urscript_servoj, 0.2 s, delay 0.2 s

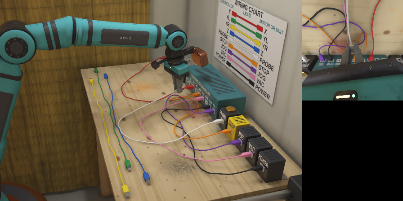R joints -9 17 82 2 72 -12, 847 138 927, 13 6 -99, -36 93 0, 12. Camera 518 -1138 1587, 15 87 -48, 99 -17 0
servoj([-0.1647, 0.2929, 1.4391, 0.0353, 1.2638, -0.2096])
rq_move(228)

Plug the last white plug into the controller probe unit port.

servoj([-0.1032, 0.3870, 1.3553, 0.0015, 1.2431, -0.0036])
rq_move(255)
